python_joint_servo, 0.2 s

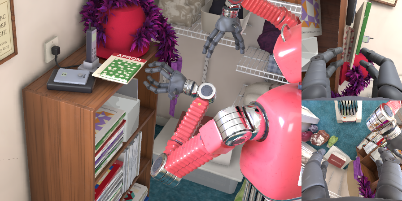R joints 115 3 -69 75 104 -115 -12, 470 46 477, 0 0 -100, 0 100 0, 126, tips 18 -74 147, 18 74 147, -18 74 147, -18 -74 147. L joints 33 22 -33 130 -60 -99 -126, 528 328 380, 67 74 9, -16 3 99, 44, tips 19 30 146, 18 -30 147, -18 -30 147, -18 30 146. Torso joints 356. Camera -958 980 1263, 78 -35 -52, -37 -93 7
right.servo_j([2.011, 0.057, -1.207, 1.306, 1.818, -2.011, -0.205])
right.gripper.move(0.126)
right.move_thumb(0.018, -0.074, 0.147)
right.move_index(0.018, 0.074, 0.147)
right.move_middle(-0.018, 0.074, 0.147)
right.move_ring(-0.018, -0.074, 0.147)
left.servo_j([0.568, 0.390, -0.579, 2.272, -1.039, -1.725, -2.204])
left.gripper.move(0.044)
left.move_thumb(0.019, 0.030, 0.146)
left.move_index(0.018, -0.030, 0.147)
left.move_middle(-0.018, -0.030, 0.147)
left.move_ring(-0.018, 0.030, 0.146)
torso.move(0.356)

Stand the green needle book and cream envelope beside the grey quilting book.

right.servo_j([2.011, 0.057, -1.207, 1.305, 1.818, -2.012, -0.205])
left.servo_j([0.546, 0.411, -0.506, 2.333, -1.010, -1.703, -2.371])
left.gripper.move(0.045)
left.move_thumb(0.019, 0.031, 0.147)
left.move_index(0.018, -0.029, 0.146)
left.move_middle(-0.018, -0.029, 0.147)
left.move_ring(-0.018, 0.029, 0.147)
